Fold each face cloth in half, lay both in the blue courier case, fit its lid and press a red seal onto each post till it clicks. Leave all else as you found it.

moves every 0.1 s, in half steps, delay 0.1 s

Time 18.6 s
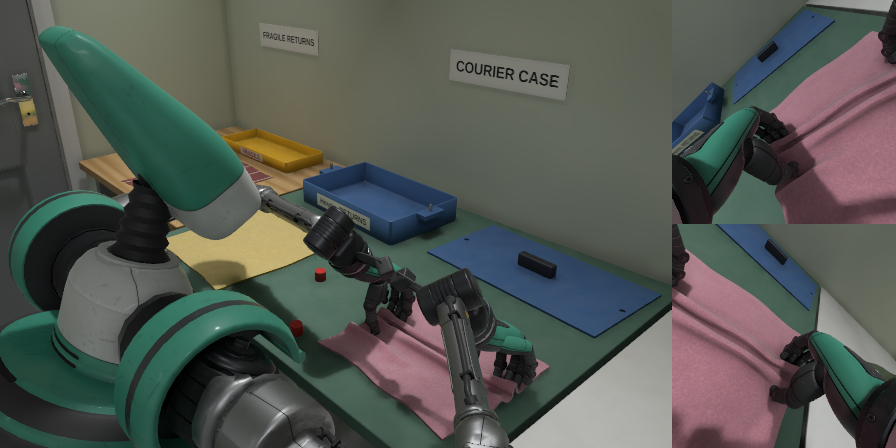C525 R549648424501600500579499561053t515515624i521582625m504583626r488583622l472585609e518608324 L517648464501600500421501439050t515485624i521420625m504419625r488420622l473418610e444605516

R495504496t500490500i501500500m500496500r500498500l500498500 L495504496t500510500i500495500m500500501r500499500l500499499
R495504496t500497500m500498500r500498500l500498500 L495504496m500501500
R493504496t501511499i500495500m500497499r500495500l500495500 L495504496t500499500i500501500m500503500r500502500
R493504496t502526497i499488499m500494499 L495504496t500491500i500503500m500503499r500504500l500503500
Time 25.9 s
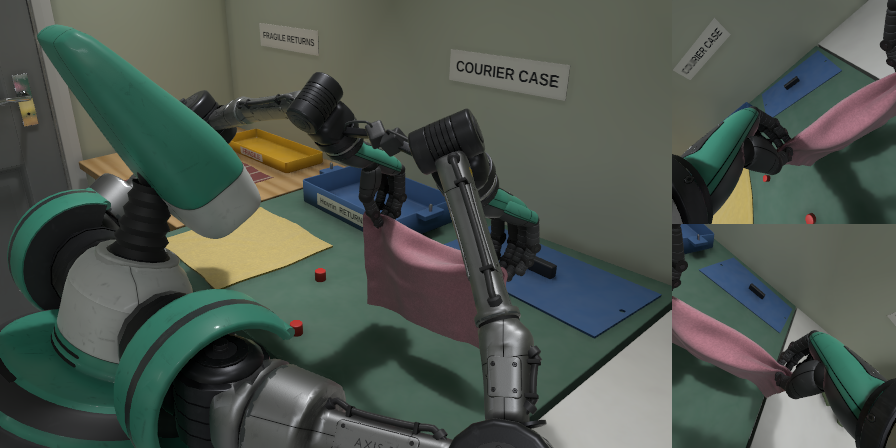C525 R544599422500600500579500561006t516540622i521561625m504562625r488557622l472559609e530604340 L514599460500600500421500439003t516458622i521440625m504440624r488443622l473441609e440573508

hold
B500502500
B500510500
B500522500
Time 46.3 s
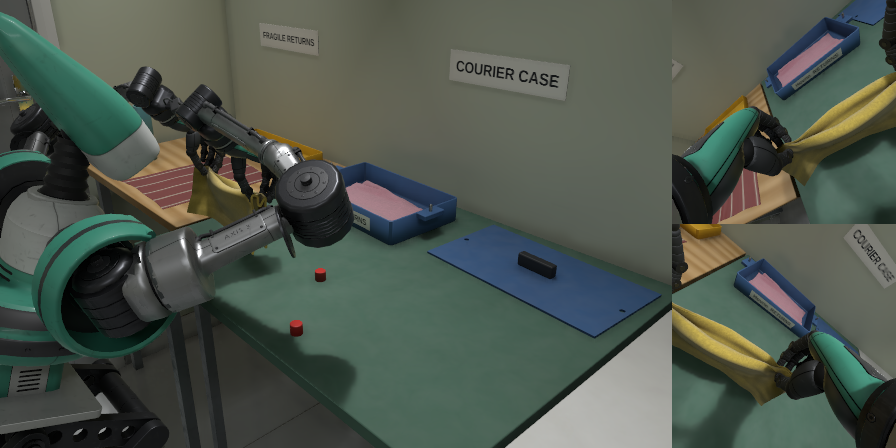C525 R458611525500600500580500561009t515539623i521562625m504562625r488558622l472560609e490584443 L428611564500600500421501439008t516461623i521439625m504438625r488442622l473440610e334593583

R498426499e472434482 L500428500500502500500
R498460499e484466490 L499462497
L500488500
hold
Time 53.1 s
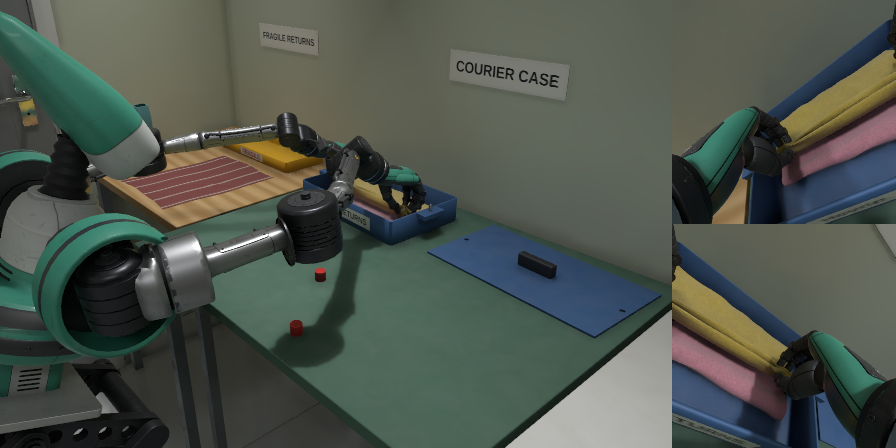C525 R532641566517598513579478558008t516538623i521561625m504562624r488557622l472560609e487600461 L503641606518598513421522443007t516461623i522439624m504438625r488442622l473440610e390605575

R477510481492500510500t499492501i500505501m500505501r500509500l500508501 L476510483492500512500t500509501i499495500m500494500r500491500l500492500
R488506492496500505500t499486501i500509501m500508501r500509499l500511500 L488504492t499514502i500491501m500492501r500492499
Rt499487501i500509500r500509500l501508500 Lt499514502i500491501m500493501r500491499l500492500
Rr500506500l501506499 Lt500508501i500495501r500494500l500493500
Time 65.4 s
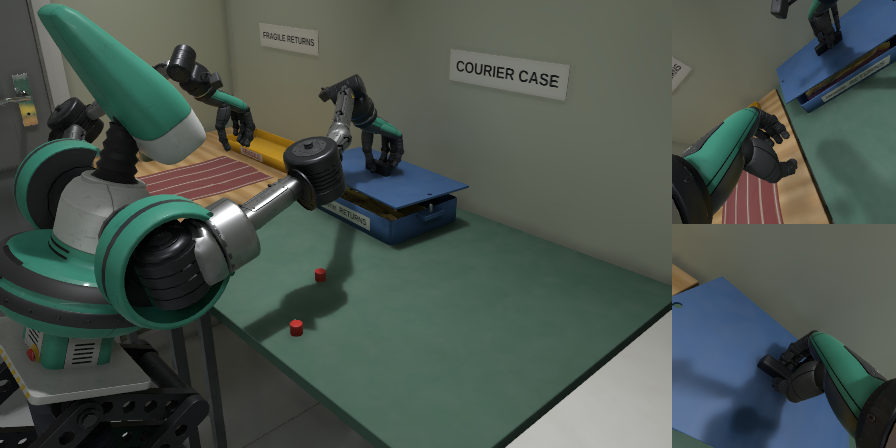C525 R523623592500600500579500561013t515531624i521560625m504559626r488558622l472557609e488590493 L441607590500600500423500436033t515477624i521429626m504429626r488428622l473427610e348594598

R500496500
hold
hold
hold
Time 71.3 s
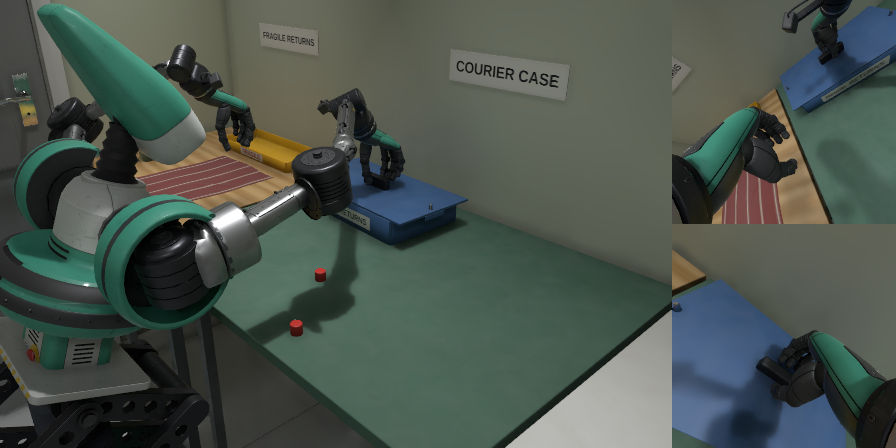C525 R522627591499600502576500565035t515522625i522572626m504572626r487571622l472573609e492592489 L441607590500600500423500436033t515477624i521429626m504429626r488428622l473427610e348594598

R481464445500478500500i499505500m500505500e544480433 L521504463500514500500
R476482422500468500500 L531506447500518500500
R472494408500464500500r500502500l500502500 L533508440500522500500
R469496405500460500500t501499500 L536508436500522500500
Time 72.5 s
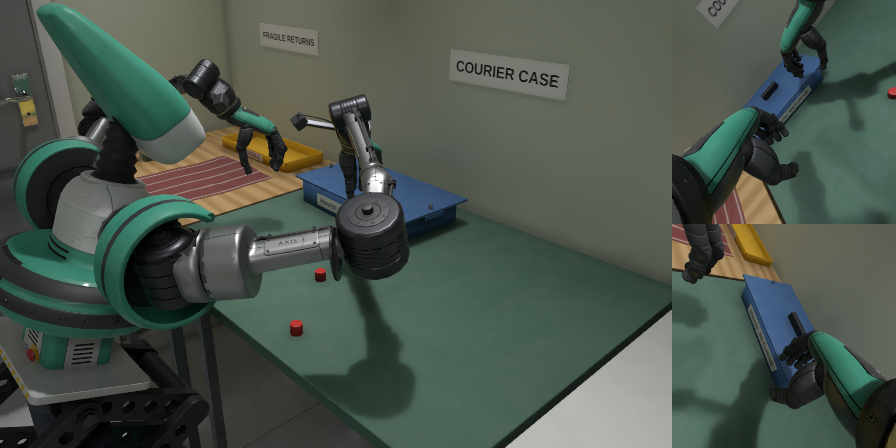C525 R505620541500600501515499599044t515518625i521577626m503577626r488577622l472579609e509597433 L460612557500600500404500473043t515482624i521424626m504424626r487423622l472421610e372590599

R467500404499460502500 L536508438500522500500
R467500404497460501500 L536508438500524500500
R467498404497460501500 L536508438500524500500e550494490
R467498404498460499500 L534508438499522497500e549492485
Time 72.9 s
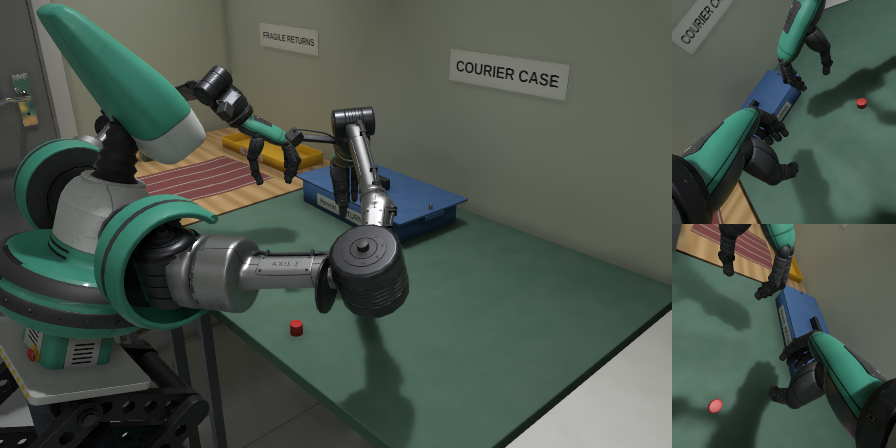C525 R499620524500600501491499600044t515518625i521577626m503577626r488577622l472579609e507600421 L466614546499600500401499487043t515482624i521424626m504424626r487423622l472421610e381589598

R467498404499460502500 L534508438499522497500e553494482
R467500404497460501500 L536508438501522498500e555498481
R467500404497460501500 L536510438500522500500e556500479
R467498404497460501500 L536508438500522500500e552498478
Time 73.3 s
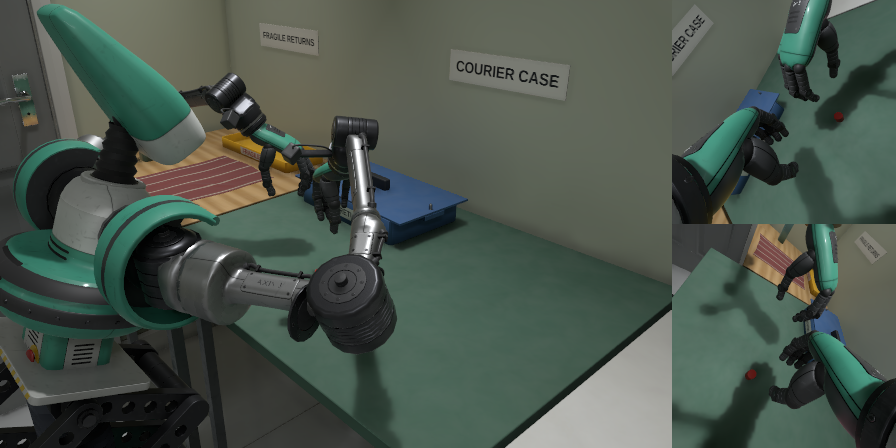C525 R492620503500600501461500592044t515518625i521577626m503577626r488577622l472579609e498603402 L474616532500600501400500504043t515482624i521424626m504424626r487423622l472421610e394588593

R465498404497460501500 L534510438498524499500
R467498404497460501500 L534508438499524497500
R467500404497460501500 L536508438501522498500
R468500407499462502500 L535508440500522500500
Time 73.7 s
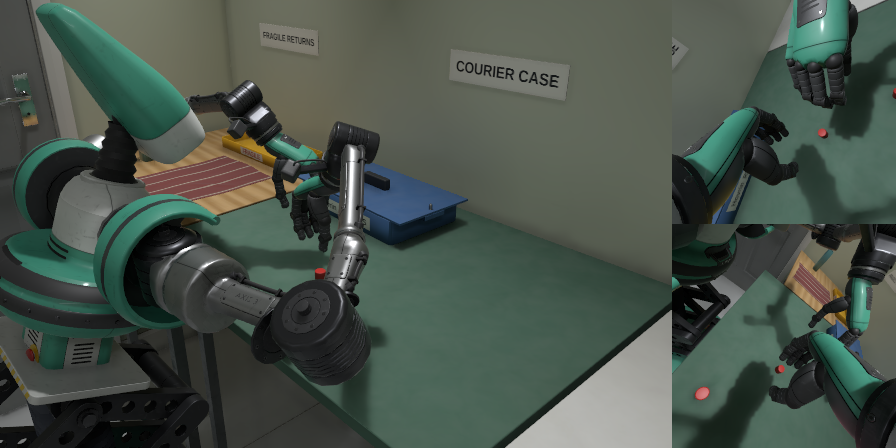C525 R485619484501600501438500578044t515518625i521577626m503577626r488577622l472579609e487603390 L481617519500600500402500521043t515482624i521424626m504424626r487423622l472421610e405588588

R470498409499462502500e450512455 L533508441500520500500
R473498423497468501500 L527506452499518497500
R481498445497478501500 L520504467501512498500e524498481
R489498469497486501500 L511500480498508499500
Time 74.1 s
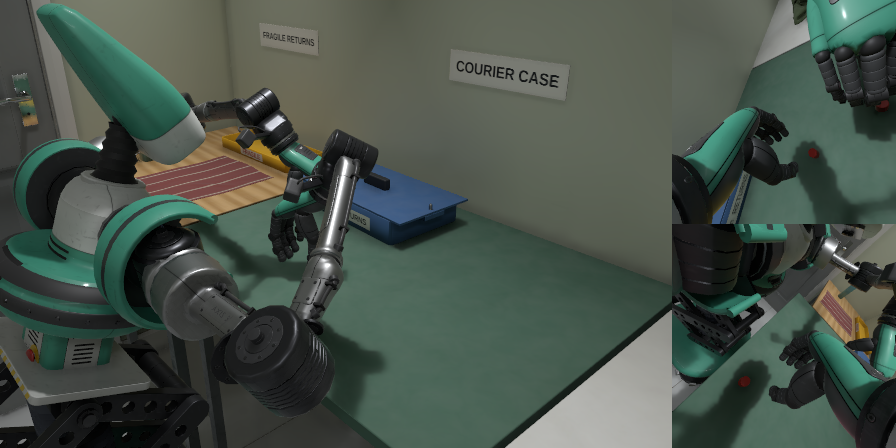C525 R479619467501600501421500562044t515518625i521577626m503577626r488577622l472579609e478606382 L488619509500600500406500534043t515482624i521424626m504424626r487423622l472421610e413589582

L503500491
R499500497
hold
hold
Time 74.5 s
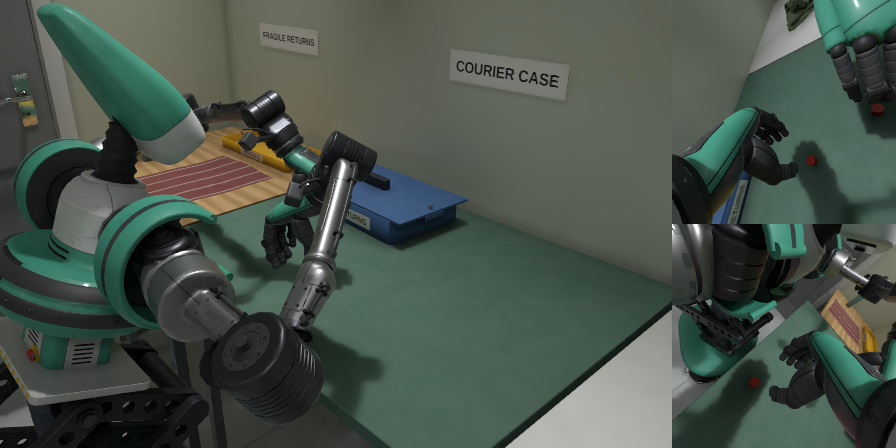C525 R478619465500600500419500558044t515518625i521577626m503577626r488577622l472579609e477606382 L488619507500600500407500536043t515482624i521424626m504424626r487423622l472421610e414589582

hold
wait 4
R499520497 L499518502
R497542497 L499542504
R498564495 L497568503
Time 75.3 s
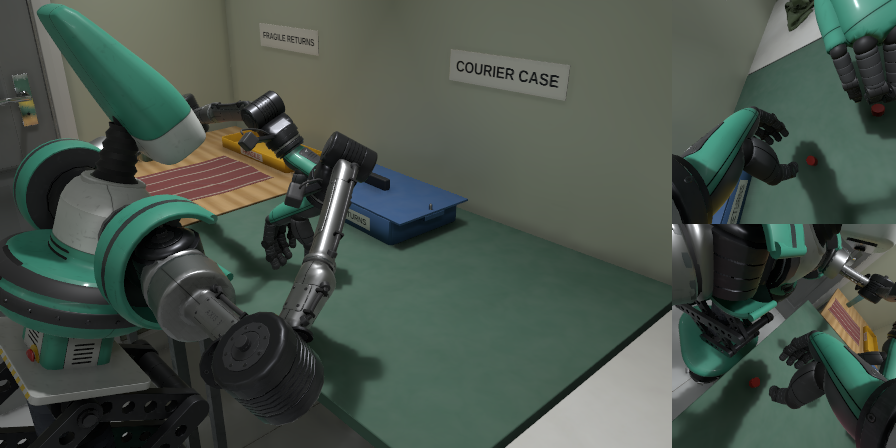C525 R478622464500600500419500558044t515518625i521577626m503577626r488577622l472579609e475606381 L488622507500600500407500536043t515482624i521424626m504424626r487423622l472421610e413591582

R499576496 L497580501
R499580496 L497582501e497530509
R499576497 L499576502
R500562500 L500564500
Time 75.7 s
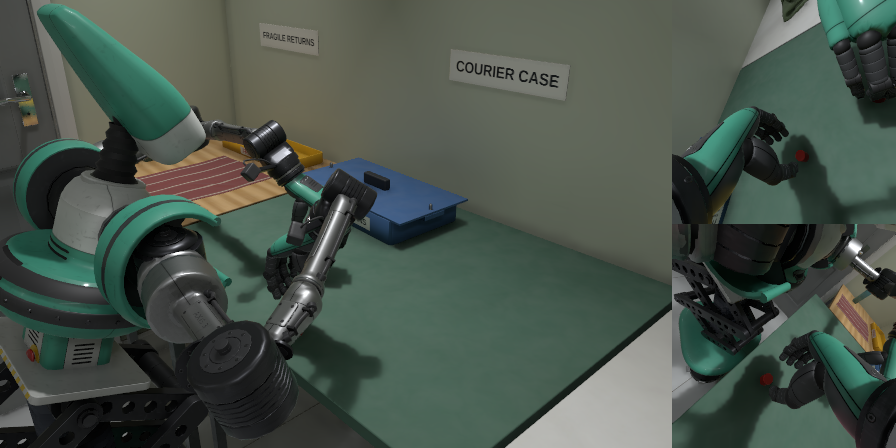C525 R478637464500600500419500558044t515518625i521577626m503577626r488577622l472579609e469606377 L488637507500600500407500536043t515482624i521424626m504424626r487423622l472421610e413598584

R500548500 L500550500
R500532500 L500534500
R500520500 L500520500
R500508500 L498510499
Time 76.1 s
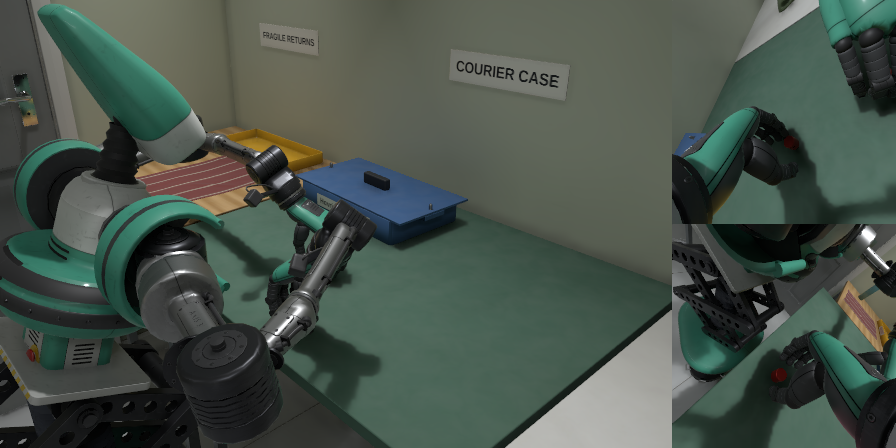C525 R478646464500600500419500558044t515518625i521577626m503577626r488577622l472579609e468605377 L488646507500600499407500536043t515482624i521424626m504424626r487423622l472421610e413601585

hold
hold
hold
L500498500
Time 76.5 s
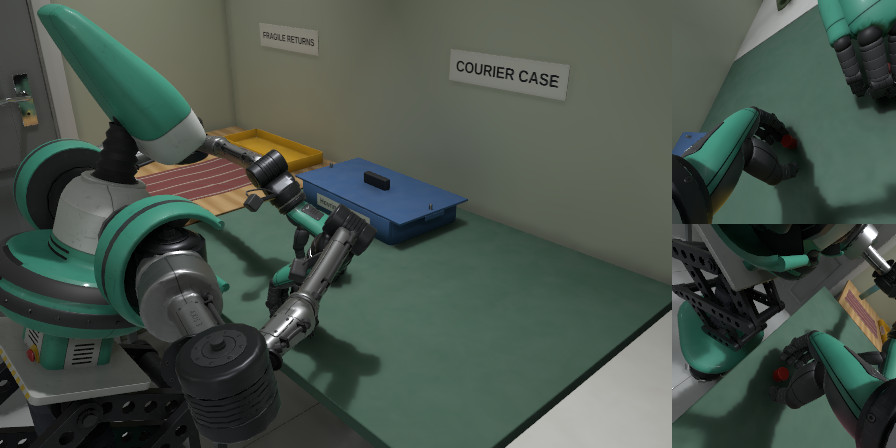C525 R478647464500600500419500558044t515518625i521577626m503577626r488577622l472579609e468605376 L488647507500600499407500536043t515482624i521423626m504424626r487423622l472421610e413602585

L500496500
R499500497 L500490500
Rt500503500i500496500m501496500r500497500l500498500 L500482500
Rt500505500i500494500m501494500r500495500l500496500 L500470500
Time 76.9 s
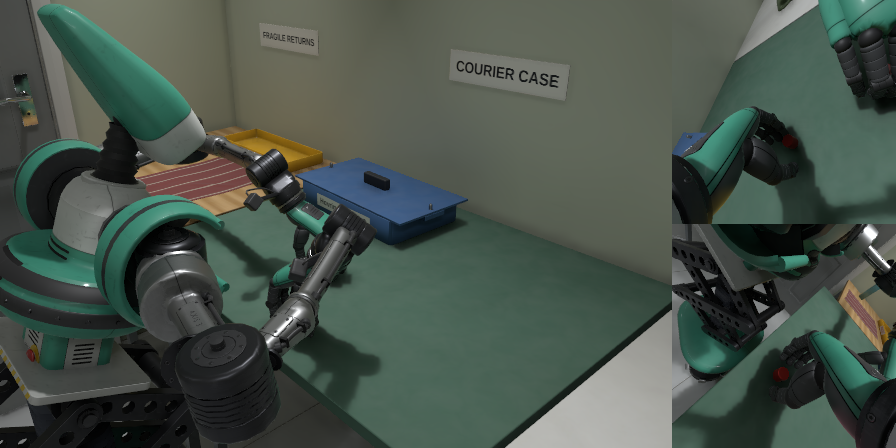C525 R478647463500600500419500558044t515518625i521577626m504577626r488577622l472579609e467605376 L488646507500600499407500536043t515482624i521423626m504424626r487423622l472421610e413601585

R500500500t500505500i500493500m500494500r500495500l500496500 L498460499
Rt500505500i500493500m500494500r500495500l500496500 L498456499
Rt500504500i500493500m500494500r500495500l500495500 L500456500e499472496
Rt500504500i500493500m500494500r500495500 L501454498e499472496
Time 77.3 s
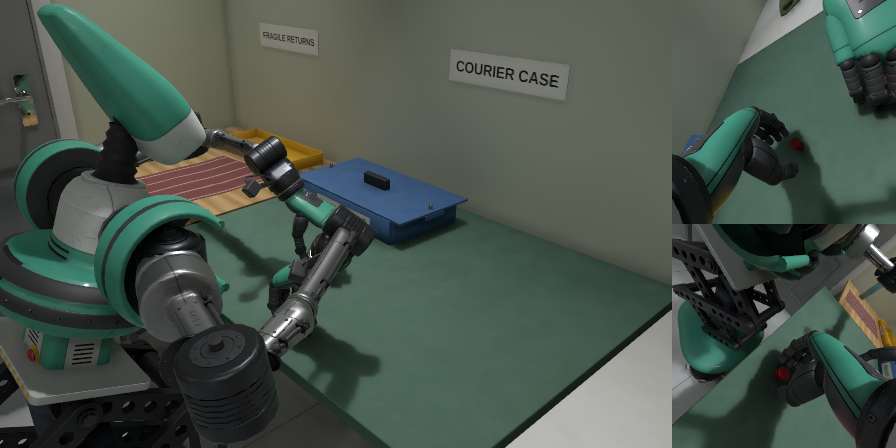C525 R478647463500600500419500558030t515523625i521568626m504569626r488571622l472574609e467605376 L488639507500600500407500536043t515482624i521423626m504424626r487423622l472421610e413597584

Rt500505500i500493500m500494500r500495500l500495500 L501454498
Rt499505500i500493500m500494500r500495500l500495500 L498456499
Rt499505499i500493499m500494499r500495500l500495500 L499456502
Rt500505500i500493499m500494499r500495500l500494500 L500454500
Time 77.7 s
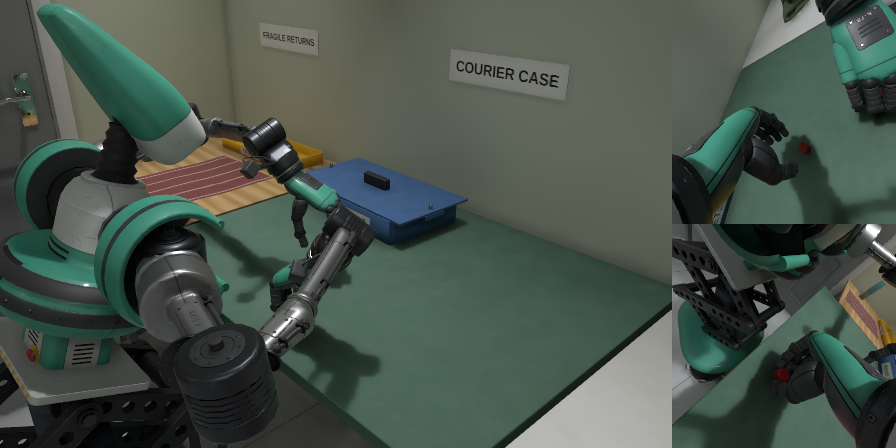C525 R478647463500600500419500558017t515528625i521560626m504562626r488564622l472568609e467605376 L488630507500600500407500536043t515482624i521423626m504424626r487423622l472421610e413593584

R500498500t500502499i500497499m500498499r500493500l500493500 L500456500
R500490500t501509498i500496499m500498499r500491500l500489500 L500458500
R500476500t501516495i500494497m500497498 L500464500
R500446500t502519494i500491497m500495498 L498478499
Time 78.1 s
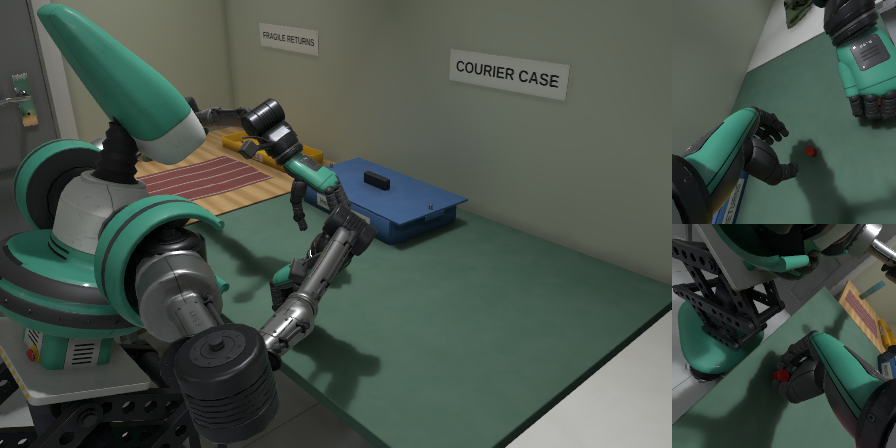C525 R478646463500600500419500558015t515529624i521557626m504560626r488556622l472558610e468605376 L488621508500600500407500536043t515482624i521423626m504424626r487423622l472421610e413590582

R500418500 L498490499
R500406500500502500500i499491497m501492497r500499500 L500496500
R501406503500506500500t501514496m501491496e532506517
R507418504500510500500
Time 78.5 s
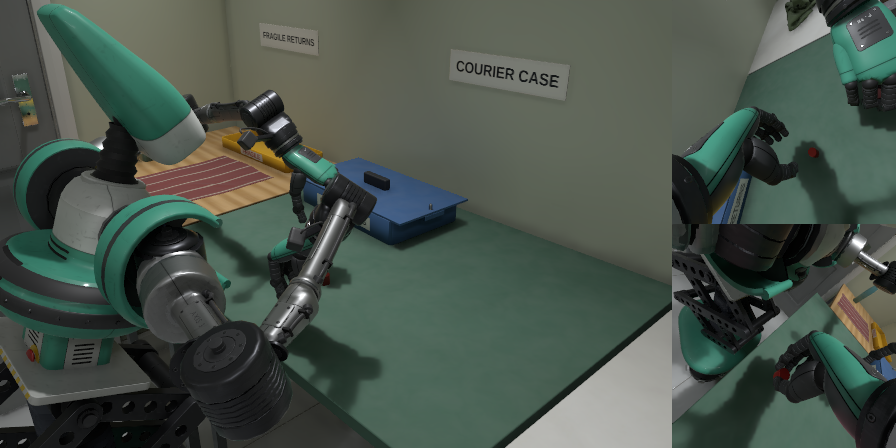C525 R478630463500600500419500559011t515533624i521556625m504562626r488553622l472555609e472606379 L488619507500600500407500536043t515482624i521423626m504424626r487423622l472421610e413590582

R514434509499516502500
R521454513499524502500 L501498498
R526470515500532500500
R530482517500536500500t501510497i499495498m501493497 L501500498
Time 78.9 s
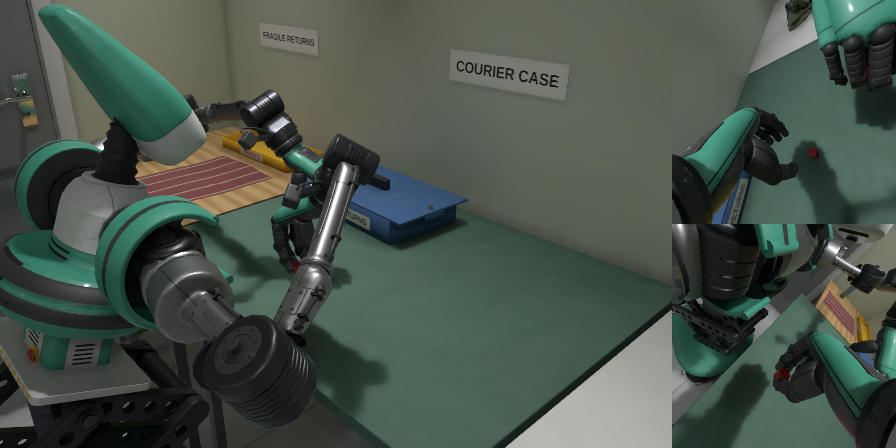C525 R482618465500600500428500569012t515532624i521556625m504561626r488553622l472555609e476605381 L488619507500600500407500536043t515482624i521423626m504424626r487423622l472421610e414590582

R531488519500538500500 L501500498
R531490519500538500500 L501500496
R533490520500540500500
R533490520501540498500 L501498498
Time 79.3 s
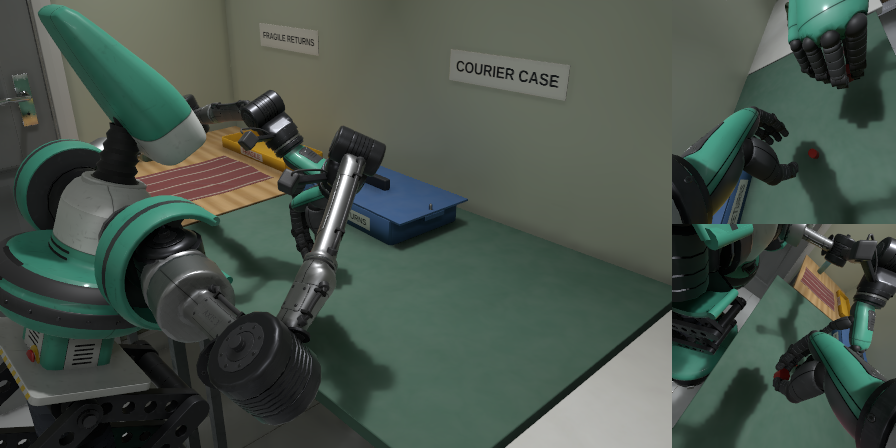C525 R488615469499600500448500586012t515532624i521556625m504561626r488553622l472554609e477605381 L488619507500600500407500536043t515482624i521423626m504424626r487423622l472421610e414590582

R531490519501538498500t501511497i500494498 L503498499
R531490519503538499500t501513497i500493498m500492497
R531490519502540501500t501514496 L501500498
R531490519500540500500i499493497 L501500496
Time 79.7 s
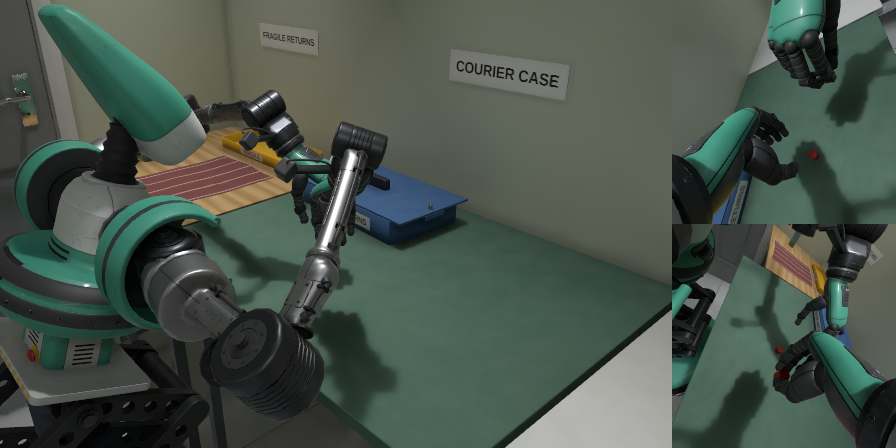C525 R495614473500600500474500596012t515532624i521556625m504561626r488553622l472554609e478604382 L489619506500600500407500536043t515482624i521423626m504424626r487423622l472421610e414590581

R531490519501538498500t501515495i499492497m501491496
R533492520501538498500
R533490520501540498500 L501500498
R531490519500540500500
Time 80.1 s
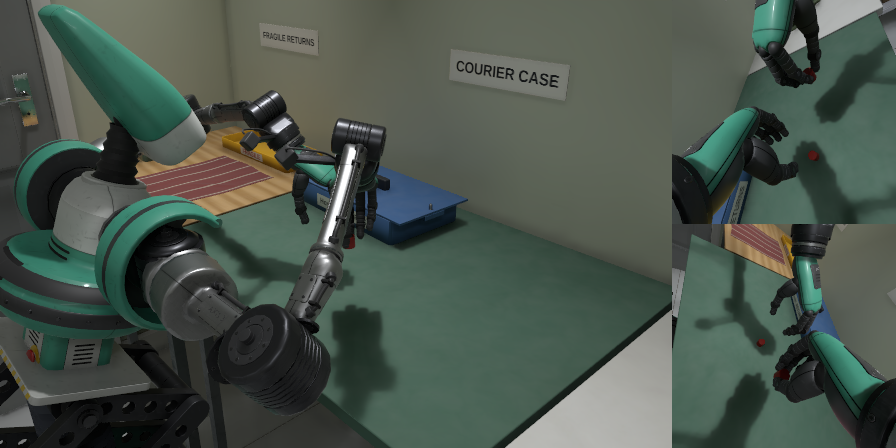C525 R502612477500600500501500600011t515532624i521556625m504561626r488553622l472554609e480604384 L489619506500600500407500536043t515482624i521423626m504424626r487423622l472421610e415590581

R531490519501538498500 L501500496
R531490519501538498500
R531490519501538498500 L501498496
R531490519500540500500
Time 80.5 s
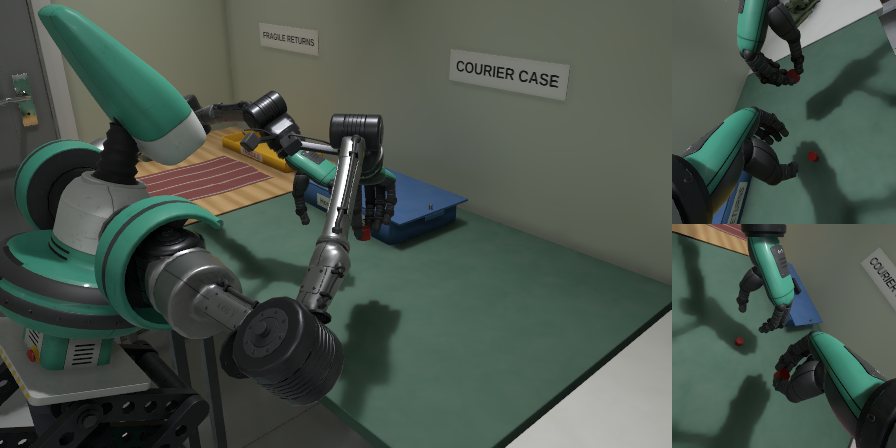C525 R507610481500600500524500597011t515532624i521555625m504561626r488553622l472554609e483603386 L489619505500600500407500536043t515482624i521423626m504424626r487423622l472421610e415590581

R532490517500540500500 L501498498
R533490520500540500500 L501500498
R531490519501538498500 Le499492497
R531490519501538498500 L503500497
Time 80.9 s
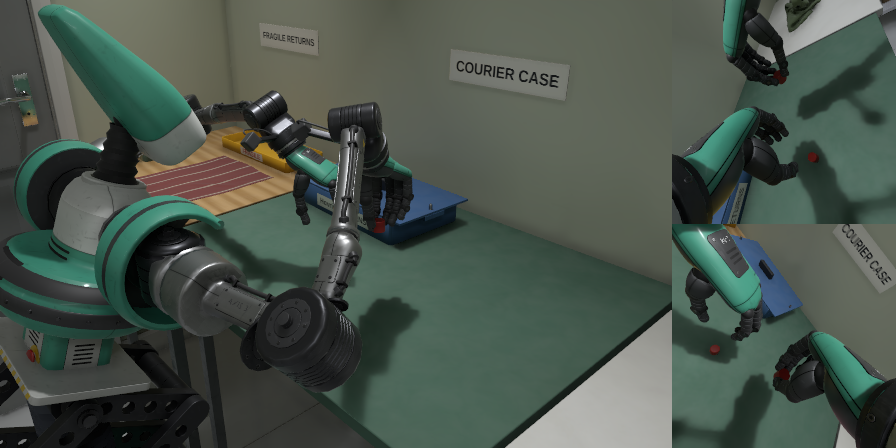C525 R515608485499600500553500585011t515532624i521555625m504561626r488553622l472554609e491603393 L490619505500600500407500536043t515482624i521423626m504424626r487423622l472421610e415589580

R531490519501538498500
R531492519500538500500
R530492519500534500500e529492533 L501500498
R521494513500526500500
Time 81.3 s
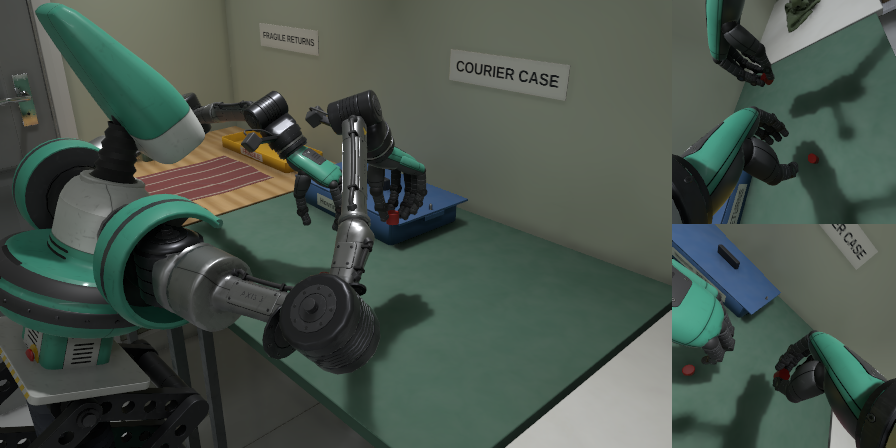C525 R522607489500600500574500568011t515532624i521555625m504561626r488553622l472554609e496602400 L490619505500600500407500536043t515482624i521423626m504424626r487423622l472421610e416589580

R512494508499518497500
hold
R502498501
R500500500500500500500
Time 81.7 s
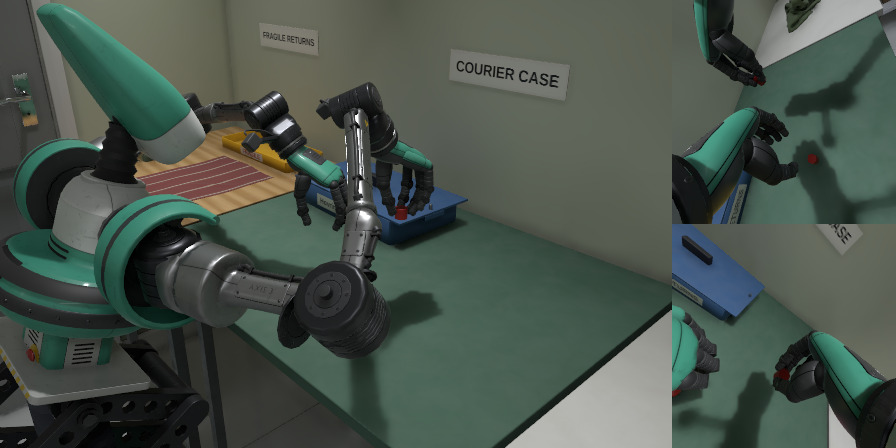C525 R524606490500600500580500559011t515532624i521555625m504561626r488553622l472554609e498601403 L490619504500600500407500536043t515482624i521423626m504424626r487423622l472421610e416588580

hold
hold
L499528497
L498560495
L497588497
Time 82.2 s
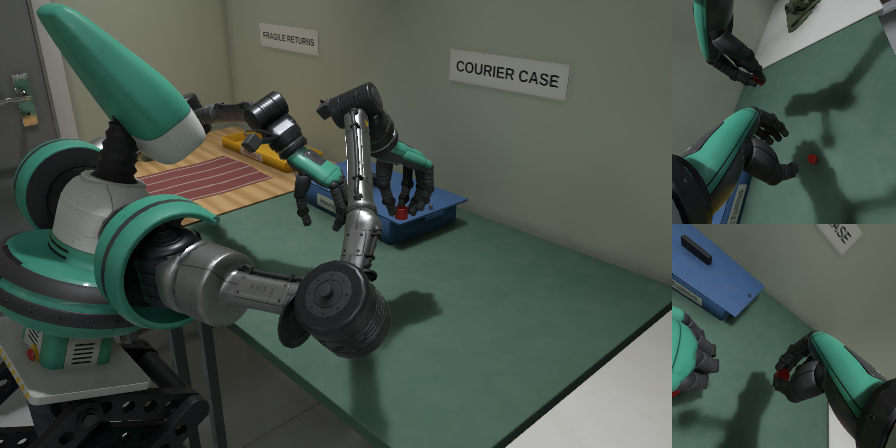C525 R524606490500600500580500559011t515532624i521555625m504561626r488553622l472554609e498601403 L490623504500600500407500536043t515482624i521423626m504424626r487423622l472421610e416591580

L498596499e501538509
L498592499e502534505
L499576497
L499550497
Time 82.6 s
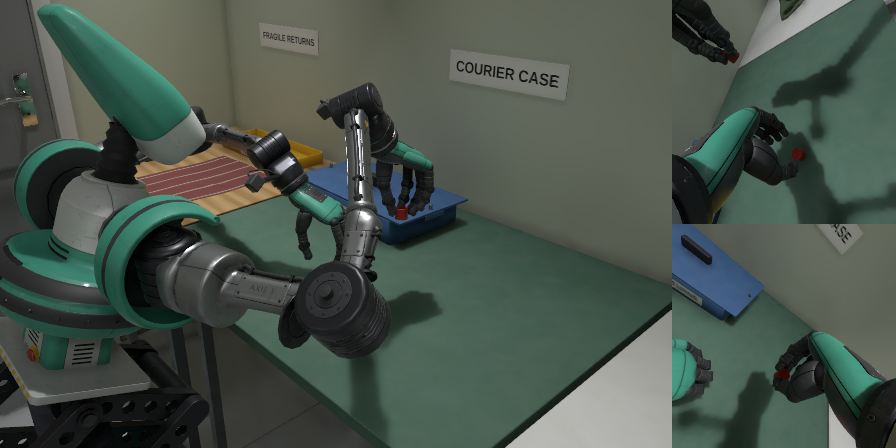C525 R524606491500600500580500559011t515532624i521555625m504561626r488553622l472554609e498602403 L490639504500600500407500536043t515482624i521423626m504424626r487423622l472421610e416597582

L500530500
L499514502
hold
Ri499493497m501490495 L500500500
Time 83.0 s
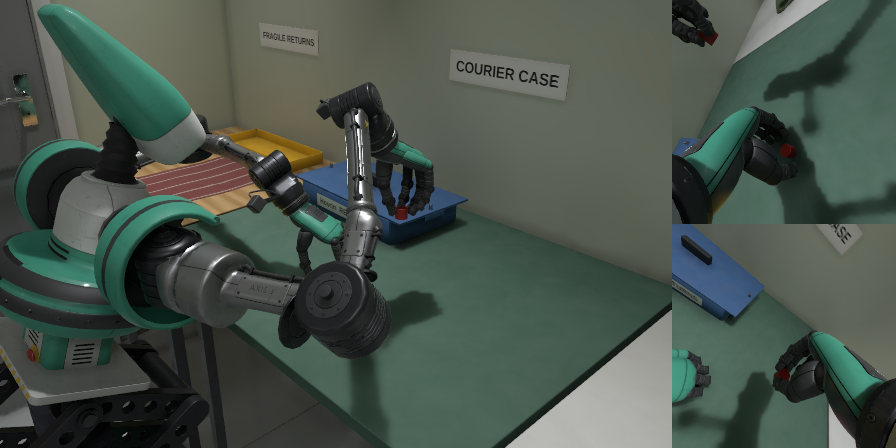C525 R524606491500600500580500559011t515532624i521555625m504561626r488553622l472554609e498601403 L490647504500600499407500536043t515482624i521423626m504424626r487423622l472421610e416601582

hold
hold
hold
hold
